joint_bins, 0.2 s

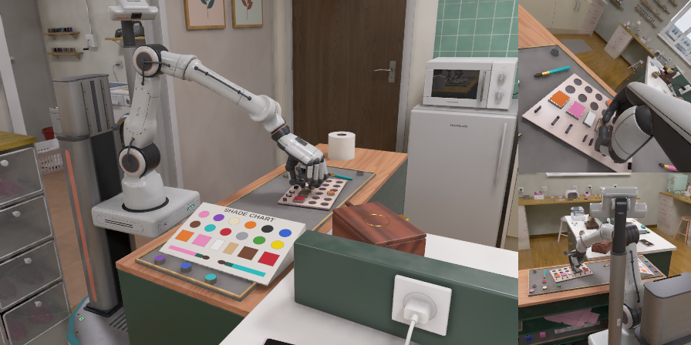R joints -9 9 109 -17 29 5, 663 103 28, 0 -1 -100, 100 6 0, 0, tips 24 49 155, 26 79 157, 9 62 105, -14 57 94, -30 55 85. Torso joints 330. Base. Camera 1099 -1121 535, -42 85 -33, 90 43 -4

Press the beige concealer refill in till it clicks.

128 130 130 128 124 130 0 128 130 128 129 126 128 128 128 128 128 128 128 128 128 128 128 128 128 128
